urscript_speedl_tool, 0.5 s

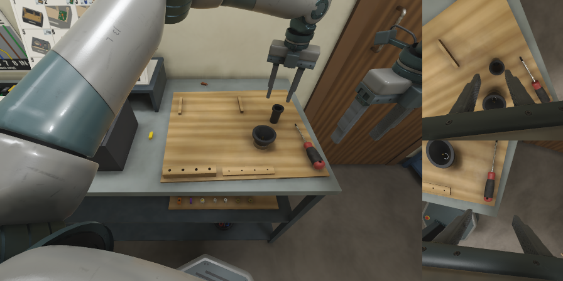R 354 344 304, 0 100 0, 100 0 9, 90. L 229 392 526, -1 100 -1, 94 0 -35, 54. Base. Camera 1322, 0 77 64, 100 0 0

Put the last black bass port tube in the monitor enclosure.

speedl(in_tool([0.000, -0.001, 0.000, 0.00, 0.00, 0.00]), a=5) # right
rq_move(75) # right
speedl(in_tool([0.003, 0.008, 0.037, 0.00, 0.00, 0.00]), a=5) # left
rq_move(147) # left
set_base([0.000, 0.000, 0.000])
